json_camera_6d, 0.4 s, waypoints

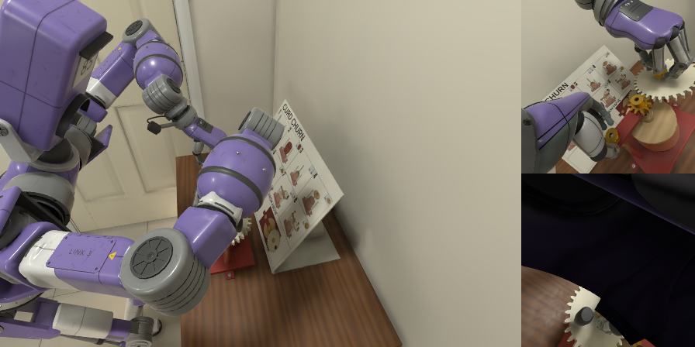R -88 88 688, 7 73 68, -99 14 -5, 33, tips 15 22 124, 24 70 126, 7 70 125, -10 40 66. L -125 -18 819, -1 74 67, -99 -9 8, 33, tips 15 -23 124, 24 -71 125, 6 -71 125, -10 -40 66. Base. Camera 740, 0 -74 -68
{"right": {"position": [-0.088, 0.088, 0.688], "rotation": [0.136, 0.670, -0.729, -0.988, 0.145, -0.052], "gripper": 0.033, "thumb": [0.015, 0.022, 0.124], "index": [0.024, 0.070, 0.126], "middle": [0.007, 0.070, 0.125], "ring": [-0.010, 0.040, 0.066]}, "left": {"position": [-0.125, -0.018, 0.819], "rotation": [-0.117, 0.669, -0.734, -0.993, -0.086, 0.080], "gripper": 0.033, "thumb": [0.015, -0.023, 0.124], "index": [0.024, -0.071, 0.125], "middle": [0.006, -0.071, 0.125], "ring": [-0.010, -0.040, 0.066]}, "base": [0.000, 0.000, 0.000]}

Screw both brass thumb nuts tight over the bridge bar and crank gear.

{"right": {"position": [-0.087, 0.095, 0.693], "rotation": [0.622, 0.528, -0.578, -0.781, 0.471, -0.411], "gripper": 0.033, "thumb": [0.015, 0.022, 0.124], "index": [0.024, 0.070, 0.126], "middle": [0.007, 0.070, 0.125], "ring": [-0.010, 0.040, 0.066]}, "left": {"position": [-0.125, -0.010, 0.825], "rotation": [0.410, 0.614, -0.674, -0.912, 0.277, -0.302], "gripper": 0.033, "thumb": [0.015, -0.023, 0.124], "index": [0.024, -0.071, 0.125], "middle": [0.006, -0.071, 0.125], "ring": [-0.010, -0.040, 0.065]}, "base": [0.000, 0.000, 0.000]}
